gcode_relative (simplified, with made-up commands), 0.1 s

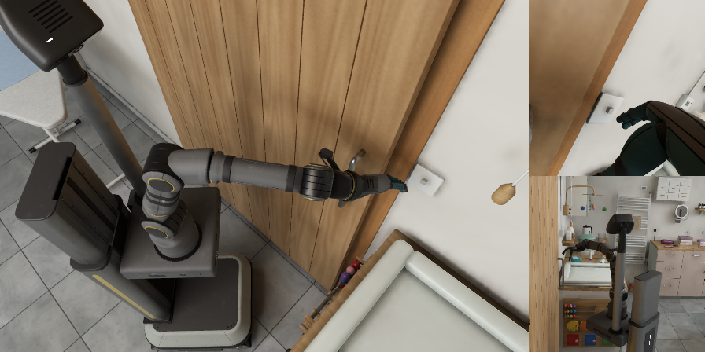R 609 -12 1154, 35 31 -88, 94 -13 33, 81, tips 13 -11 103, 18 89 104, 3 89 106. Camera 358 -448 1894, -2 54 -84, 100 -1 -4

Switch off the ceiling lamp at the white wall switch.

G91 G1 X9.1 Y-3.7 Z3.3 A-2.0 B-0.8 C2.8 S80.6
